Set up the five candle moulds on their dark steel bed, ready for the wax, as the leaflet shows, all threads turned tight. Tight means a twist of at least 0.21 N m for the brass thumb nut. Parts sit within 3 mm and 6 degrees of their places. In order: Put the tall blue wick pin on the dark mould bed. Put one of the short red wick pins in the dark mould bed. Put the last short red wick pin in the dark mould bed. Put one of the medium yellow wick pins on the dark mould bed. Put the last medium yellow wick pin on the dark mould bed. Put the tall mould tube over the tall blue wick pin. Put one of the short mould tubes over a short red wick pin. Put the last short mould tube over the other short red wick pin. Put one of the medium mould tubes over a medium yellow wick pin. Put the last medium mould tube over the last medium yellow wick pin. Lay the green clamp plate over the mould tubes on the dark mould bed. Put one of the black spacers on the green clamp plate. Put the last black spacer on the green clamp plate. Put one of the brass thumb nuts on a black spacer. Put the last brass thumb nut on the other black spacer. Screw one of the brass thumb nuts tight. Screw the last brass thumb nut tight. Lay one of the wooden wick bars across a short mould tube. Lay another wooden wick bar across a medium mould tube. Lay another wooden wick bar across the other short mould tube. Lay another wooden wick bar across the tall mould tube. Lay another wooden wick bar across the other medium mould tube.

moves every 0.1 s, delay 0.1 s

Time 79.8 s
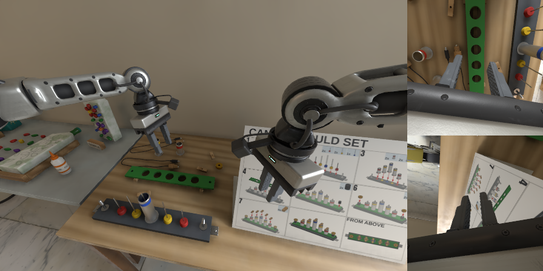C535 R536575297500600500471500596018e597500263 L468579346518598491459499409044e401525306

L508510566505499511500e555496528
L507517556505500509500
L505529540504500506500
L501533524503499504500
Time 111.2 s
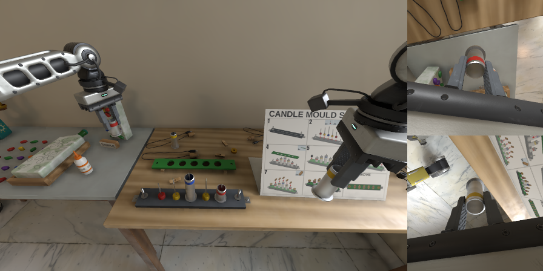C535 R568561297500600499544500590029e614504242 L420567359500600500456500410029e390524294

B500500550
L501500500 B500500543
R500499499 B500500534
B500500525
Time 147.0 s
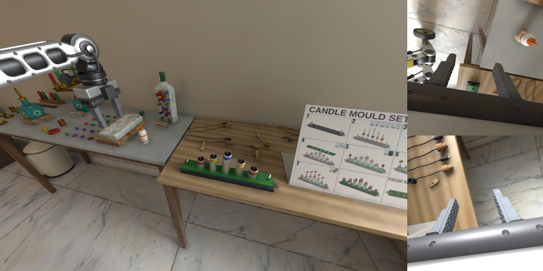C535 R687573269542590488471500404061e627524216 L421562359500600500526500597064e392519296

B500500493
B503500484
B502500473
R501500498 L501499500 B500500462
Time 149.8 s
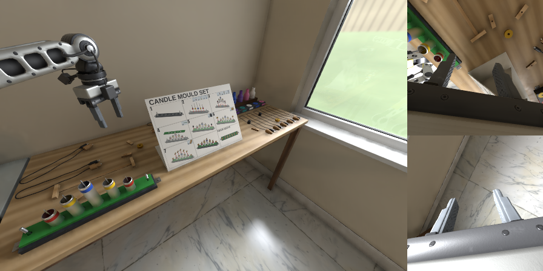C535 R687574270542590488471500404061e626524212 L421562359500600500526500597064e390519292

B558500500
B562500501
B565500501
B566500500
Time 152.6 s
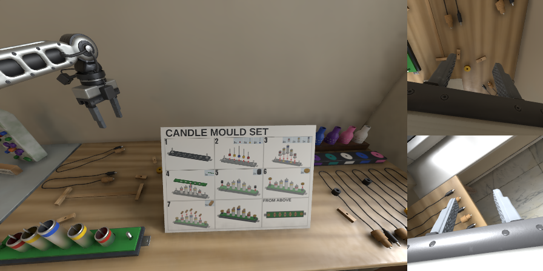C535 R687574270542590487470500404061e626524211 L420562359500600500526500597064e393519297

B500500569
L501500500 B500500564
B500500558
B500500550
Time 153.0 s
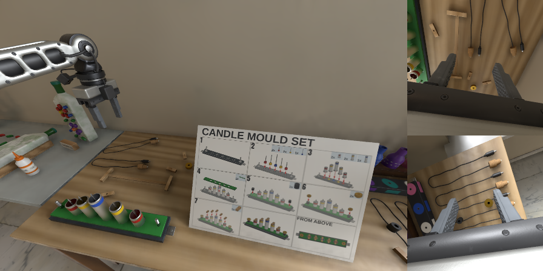C535 R687574270542590487470500404061e627524212 L421562359500600500526500597064e392519297

R500500499 B500500541
L501500500 B500500532
B500500522
R501500499 B500500511
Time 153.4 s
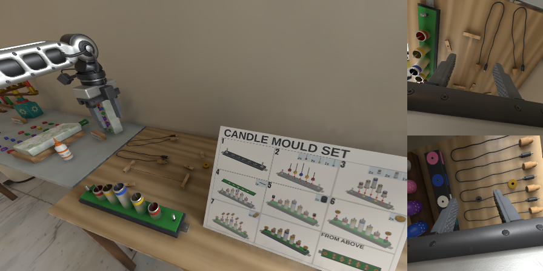C535 R687574270542590487471500404061e627524214 L421562359500600500526500597064e391519295

R501500498 L501499501
hold
L501500500
hold
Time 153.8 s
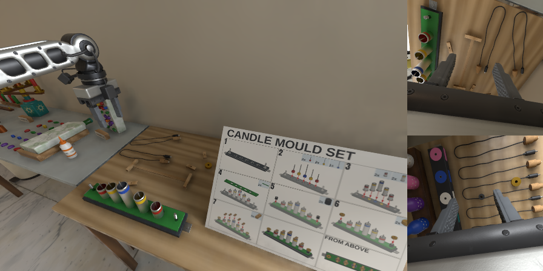C535 R687574269542590487471500404061e627524215 L421562359500600500526500597064e391519295

hold
hold
R500508499
R499518498
R498532497500501500500
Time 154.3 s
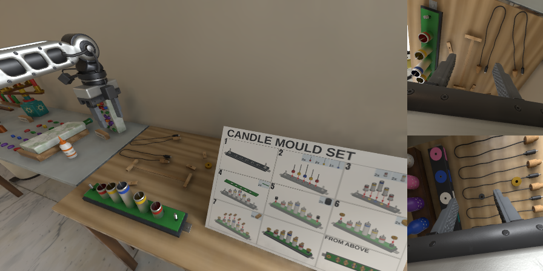C535 R687575269542590487471500404061e627524214 L421562359500600500526500597064e391519295

R498543496
R499547496500501500500
R499544497
R499533499
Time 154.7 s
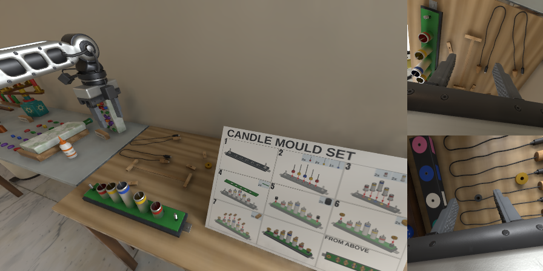C535 R686589268542590487470500405061e627529214 L421562359500600500526500597064e391519295

R499522500
R500511500
R500503500
hold
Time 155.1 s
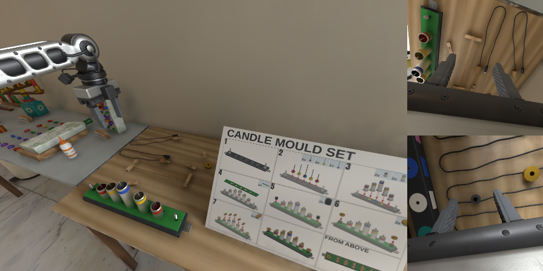C535 R686603267542590487469500405061e627531216 L421562359500600500526500597064e391519295

hold
R501502501500488500493
R501506502500476500486
R501507501500471500500
R501507502500468500493
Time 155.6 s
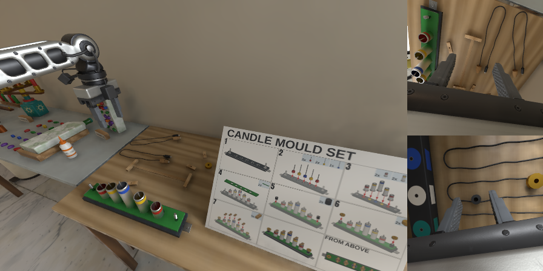C535 R686604268543590494487500401047e627532212 L421562359500600500526500597064e391519295

R501508502500467500500
R500510502500469500500
R500514502500478500500
R500516501500487500500
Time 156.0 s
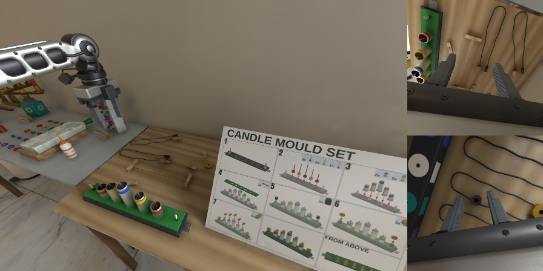C535 R686607269542590512529500404040e627534204 L421562359500600500526500597064e391519295

R500513501500494500500
R500509500500498500460
R500505500
hold
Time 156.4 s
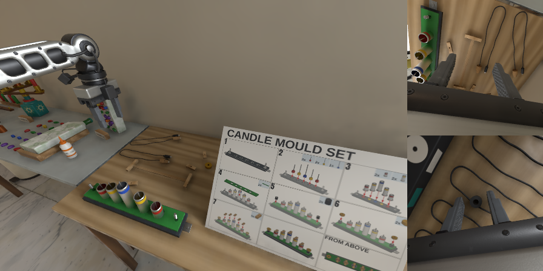C535 R686613269539590520546500411040e627535204 L421562359500600500526500597064e391519295

hold
hold
hold
R500491500
R500481500
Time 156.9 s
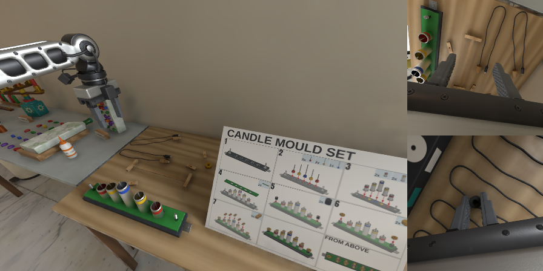C535 R687614269539590520546500411019e627535204 L421562359500600500526500597064e391519295

R500466500
R500453500
R500447500
R500446500
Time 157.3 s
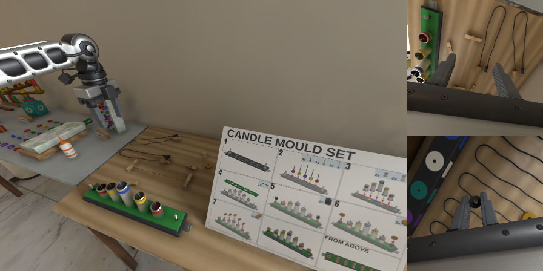C535 R686597269539590520546500411019e626534199 L421562359500600500526500597064e391519295

R500446500
R500446500
R500445501
R498445502
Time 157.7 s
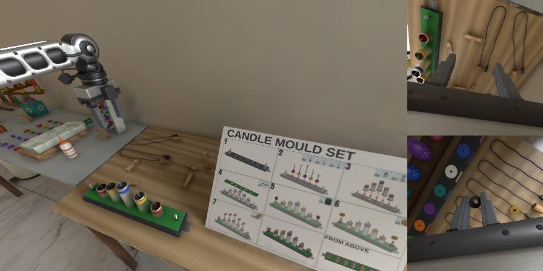C535 R686572269539590520546500411019e626533198 L421562359500600500526500597064e391519295

R491446505500499500500
R483449509500496500500
R470457515500493500500
R458467522500491500500e499488506
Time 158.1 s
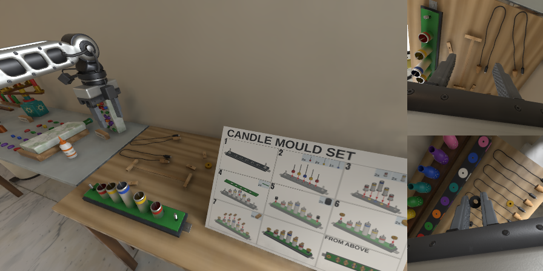C535 R681549272538590522549500413019e626528202 L421562359500600500526500597064e391519295

R448480527500490500500
R442491529500488500500
R440499530500487501500
R440501531500487501500
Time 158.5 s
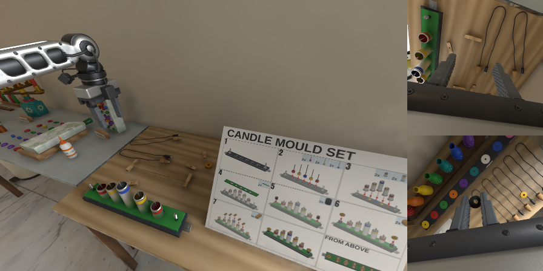C535 R657541284535590528563500423019e626525205 L421562359500600500526500597064e391519295

R439501531500487501500
R438501531500487501500e498485521
R439501530500487501500
R439500530500488500500
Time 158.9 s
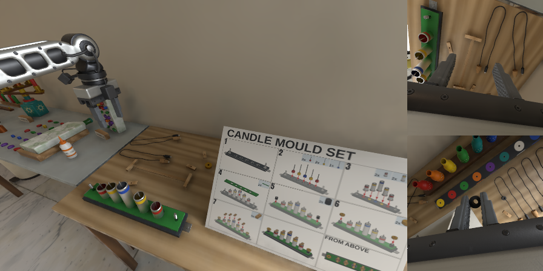C535 R630541298528590534577500436019e626520212 L421562359500600500526500597064e391519295

R439501531500488500500
R439501531500487501500
R440500530500487501500e488483535
R440499529500487500500
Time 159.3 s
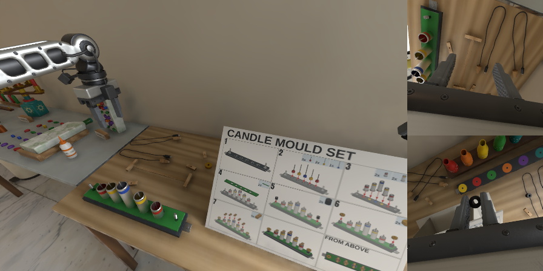C535 R603542311521590538588500452019e623514227 L421562359500600500526500597064e391519295

R439499529500487500500
R439501530501487501500
R439501530501487501500
R440500529500487500500e469488540
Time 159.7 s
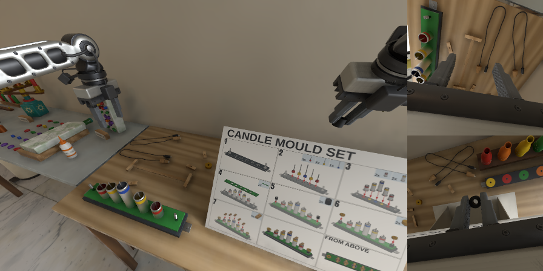C535 R576542325513590541595500470019e615507245 L421562359500600500526500597064e391519295

R439500529500487500500e465489538
R439499530501488500500
R439499530501488501500
R440500529500487501500
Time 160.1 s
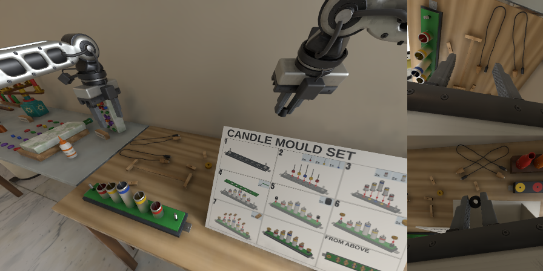C535 R549541338505590543599500489019e600503262 L421562359500600500526500597064e391519295

R440500529500487500500
R439501529501487500500
R440505529501487500500
R443512528501488500500
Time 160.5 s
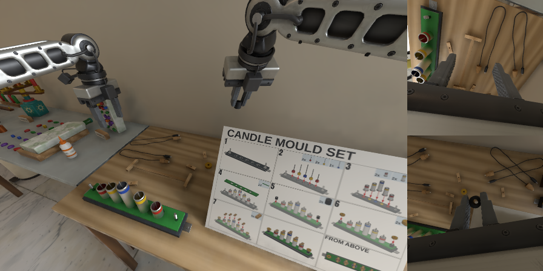C535 R522542351496590542600500509019e578504277 L421562359500600500526500597064e391519295

R450527525501490500500
R460542521501492500500
R476552514501494500500
R490553507
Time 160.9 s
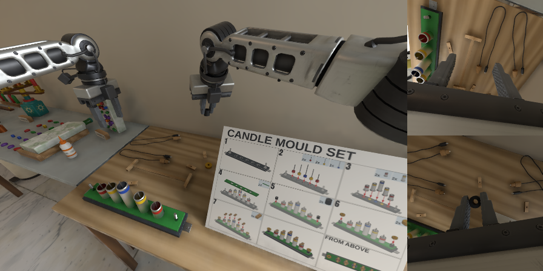C535 R501556361490590542597500523019e557513285 L421562359500600500526500597064e391519295

R498541502
R500526501
R501512500
R501504500
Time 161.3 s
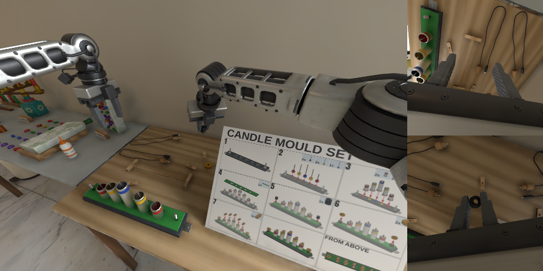C535 R500572362490590542597500525019e556522287 L421562359500600500526500597064e391519295

hold
hold
hold
B500500506
B500500517
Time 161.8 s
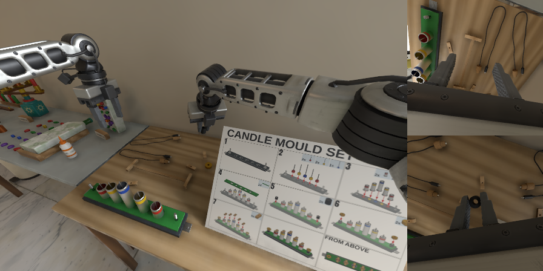C535 R500572362490590542597500524019e556522287 L421562359500600500526500597064e391519295

B500500529
R499500500 B500500539
R499500500500499500500 L499500499 B500500549
B500500558
